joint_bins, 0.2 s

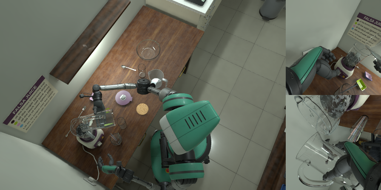R joints 62 39 -35 65 135 -91 101, 559 -147 388, -14 85 50, -2 50 -86, 96, tips 18 -13 122, 22 102 123, 2 104 125, -12 106 121, -28 105 101. L joints 24 16 -10 127 30 -74 68, 528 78 303, 29 -79 -54, -94 -34 0, 38, tips 15 -20 124, 21 -73 126, 4 -74 126, -13 -74 122, -28 -76 110. Torso joints 267. Base. Camera 237 266 1794, 1 -37 -93, -100 6 -4

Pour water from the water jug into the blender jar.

128 128 128 128 128 128 128 229 128 128 128 128 128 128 128 128 128 128 128 128 128 128 128 128 128 128 128 128 128 128 101 128 128 128 128 128 128 128 128 128 128 128 128 128 128 128 128 128 128 128
